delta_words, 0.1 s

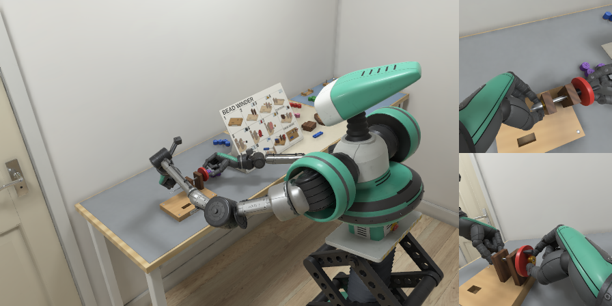R -152 894 1421, -78 41 -47, -62 -45 65, 6, tips 16 32 124, 16 61 124, 6 44 73, -9 40 65, -21 39 59. L -238 895 1338, 56 81 14, 65 -34 -68, 3, tips 15 -34 124, 16 -58 126, 7 -45 63, -10 -43 55, -22 -42 51. Base. Camera 1773, -3 50 87, 100 6 0

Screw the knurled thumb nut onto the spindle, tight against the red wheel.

R left 1 down 1 tipnear 4 tipright 4 close 6t500509498i501493498m500500497r500500497l501500497 L right 0 tipaway 0 close 3t501479492i504522491m500500500r500500500l500500500 B500500500
